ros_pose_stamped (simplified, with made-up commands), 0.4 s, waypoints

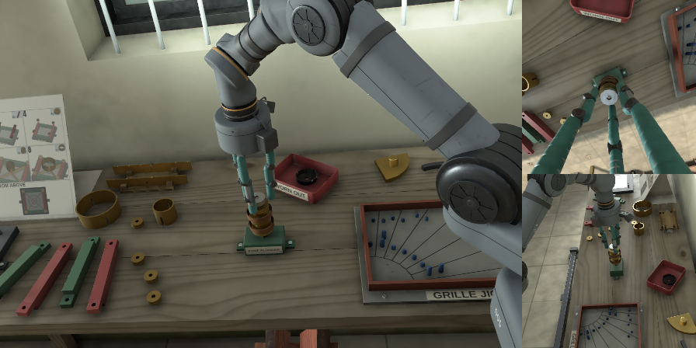R 505 -396 960, 0 -1 -100, -95 -32 0, 43. Camera 349 396 1626, 14 -79 -60, -99 -7 -13
pose: {position: {x: 0.5046, y: -0.3959, z: 0.9602}, orientation: {x: 0.811, y: -0.585, z: 0.003, w: 0.002}}
gripper: {position: 0.0429}

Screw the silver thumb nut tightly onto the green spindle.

pose: {position: {x: 0.5042, y: -0.3963, z: 0.9603}, orientation: {x: 0.703, y: -0.711, z: 0.002, w: 0.002}}
gripper: {position: 0.0016}
